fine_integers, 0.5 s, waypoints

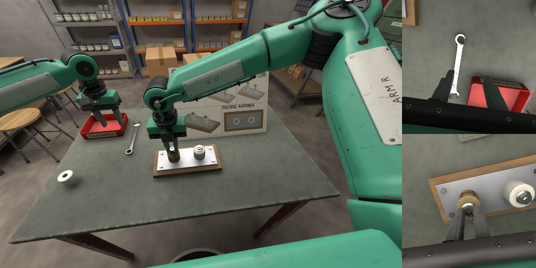R 481 45 92, -1 0 -100, -4 -100 0, 16. L 601 261 130, 1 -1 -100, 1 100 0, 50. Base. Camera 136 -10 491, 71 -10 -70, -13 -99 0
48056,4500,9181,31396,-559,-97,1607,60126,26087,13041,98,31362,-78,4969,0,0,0

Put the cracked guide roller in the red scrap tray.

48304,4530,9309,27909,14651,-23,6,60173,26127,12992,96,31368,-81,4969,5,4,2
